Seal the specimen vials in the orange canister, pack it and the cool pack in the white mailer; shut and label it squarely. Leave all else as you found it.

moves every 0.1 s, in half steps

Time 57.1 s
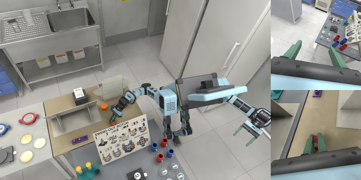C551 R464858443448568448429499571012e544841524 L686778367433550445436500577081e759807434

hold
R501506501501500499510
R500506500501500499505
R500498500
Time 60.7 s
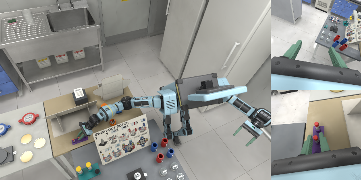C551 R402858402438564456442500581014e499828472 L686778367433550445436500577081e759807434

hold
hold
hold
R500476500
R504452501
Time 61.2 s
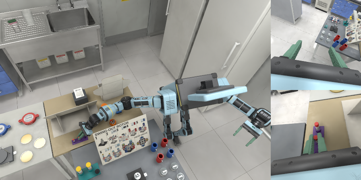C551 R402858402438564456442500581012e498827472 L686778367433550445436500577081e759807434

R522442512
R543446528500498500500
R566462542500494500500e527522571
R583480551500492500500
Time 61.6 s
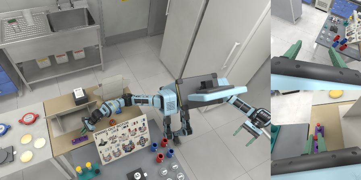C551 R411845407438564454440500580012e501828482 L686778367433550445436500577081e759807434

R588488554500492500500
R588490554500492497500
R590488555500492497500
R588486557501492496500
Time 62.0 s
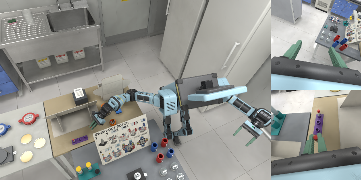C551 R430842419441564451436500577012e511833500 L686778367433550445436500577081e759807434

R587486558503490497500
R587486558503490497500
R587486561501492496500
R587486561501492496500
